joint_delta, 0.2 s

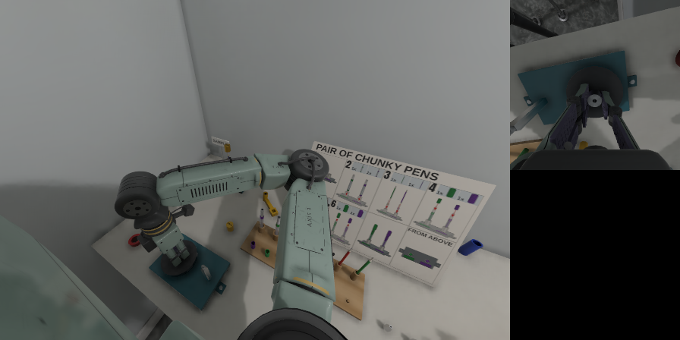R joints -9 95 -79 132 101 -95 -27, 316 340 854, 0 0 -100, 21 98 0, 20. Torso joints 605. Base. Camera 231 41 1345, 67 37 -64, 48 -88 0

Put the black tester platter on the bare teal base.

R501494493503494503499490
